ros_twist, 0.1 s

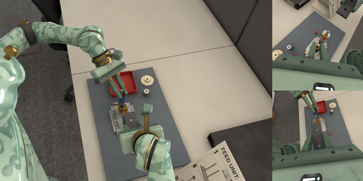R 473 -97 197, 23 67 -71, 95 -33 0, 35. L 529 56 148, 9 -70 -71, -99 -11 -1, 14. Camera 264 -371 866, 35 46 -81, 82 -57 3

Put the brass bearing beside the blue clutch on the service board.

right_twist: {linear: {x: 0.000, y: 0.000, z: 0.000}, angular: {x: 0.00, y: 0.00, z: 0.00}}
right_gripper: {position: 0.000}
left_twist: {linear: {x: 0.006, y: 0.000, z: 0.073}, angular: {x: 0.00, y: 0.00, z: 0.00}}
left_gripper: {position: 0.000}
